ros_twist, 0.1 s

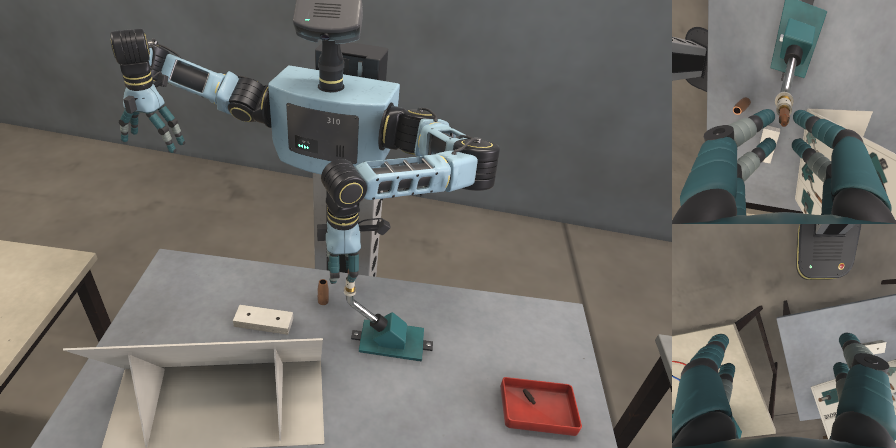R 363 -333 326, 0 0 -100, 0 100 0, 112, tips 19 -66 131, 19 66 131, -19 66 131, -19 -66 131. L 504 197 205, 0 0 -100, 90 44 0, 18, tips 18 17 131, 19 -17 131, -19 -17 131, -19 17 131. Base. Camera 1244 455 972, -73 -27 -63, -35 94 1

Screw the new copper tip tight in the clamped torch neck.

right_twist: {linear: {x: 0.000, y: 0.000, z: 0.000}, angular: {x: 0.00, y: 0.00, z: 0.00}}
right_gripper: {position: 0.112}
right_thumb: {thumb_x: 0.000, thumb_y: 0.000, thumb_z: 0.000}
right_index: {index_x: 0.000, index_y: 0.000, index_z: 0.000}
right_middle: {middle_x: 0.000, middle_y: 0.000, middle_z: 0.000}
right_ring: {ring_x: 0.000, ring_y: 0.000, ring_z: 0.000}
left_twist: {linear: {x: 0.022, y: 0.028, z: 0.002}, angular: {x: -0.01, y: 0.07, z: 2.22}}
left_gripper: {position: 0.018}
left_thumb: {thumb_x: 0.000, thumb_y: 0.000, thumb_z: 0.000}
left_index: {index_x: 0.000, index_y: 0.000, index_z: 0.000}
left_middle: {middle_x: 0.000, middle_y: 0.000, middle_z: 0.000}
left_ring: {ring_x: 0.000, ring_y: 0.000, ring_z: 0.000}
cmd_vel: {linear: {x: 0.000, y: 0.000}, angular: {z: 0.00}}
